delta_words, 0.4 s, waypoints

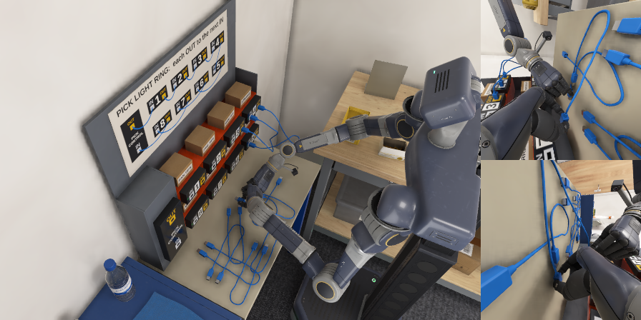R 49 1266 930, -70 70 13, -18 1 -98, 1, tips 15 36 124, 15 61 126, 6 44 65, -10 41 57, -21 41 52. L 21 1205 834, -62 71 34, -49 0 -87, 3, tips 15 -34 124, 16 -59 126, 6 -45 62, -10 -42 56, -22 -42 51. Base. Camera 1280, 1 76 65, 100 -1 0

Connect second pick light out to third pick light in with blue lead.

R up 40 near 20 tipaway 0 close 1t502515495i503483494m500501498r499501498l500501499 L up 80 away 10 tipaway 0 close 3t502483495i503517494m500500500r500500500l501501500 B500500500
